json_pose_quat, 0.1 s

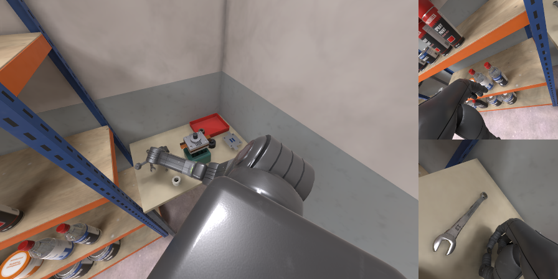R 520 -338 -2, -11 -20 -97, 87 -49 0, 2, tips 18 33 106, 19 56 108, 7 45 62, -10 43 56, -22 42 51. L 330 199 142, 0 0 -100, -100 8 0, 96, tips 15 12 123, 21 -106 124, 4 -106 125, -13 -107 122, -28 -104 102. Base. Head -58 47. Camera 32 -68 715, 36 -57 -74, -85 -53 0
{"right": {"position": [0.520, -0.338, -0.002], "rotation": [0.058, 0.857, 0.502, -0.098], "gripper": 0.002, "thumb": [0.018, 0.033, 0.106], "index": [0.019, 0.056, 0.108], "middle": [0.007, 0.045, 0.062], "ring": [-0.010, 0.043, 0.056], "little": [-0.022, 0.042, 0.051]}, "left": {"position": [0.330, 0.199, 0.142], "rotation": [0.000, -0.677, 0.736, -0.002], "gripper": 0.096, "thumb": [0.015, 0.012, 0.123], "index": [0.021, -0.106, 0.124], "middle": [0.004, -0.106, 0.125], "ring": [-0.013, -0.107, 0.122], "little": [-0.028, -0.104, 0.102]}, "base": [0.000, 0.000, 0.000], "head": [-1.013, 0.827]}

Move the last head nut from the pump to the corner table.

{"right": {"position": [0.518, -0.339, -0.003], "gripper": 0.000, "thumb": [0.018, 0.036, 0.103], "index": [0.020, 0.047, 0.103], "middle": [0.007, 0.045, 0.063], "ring": [-0.011, 0.042, 0.056], "little": [-0.021, 0.042, 0.051]}, "head": [-1.012, 0.826]}
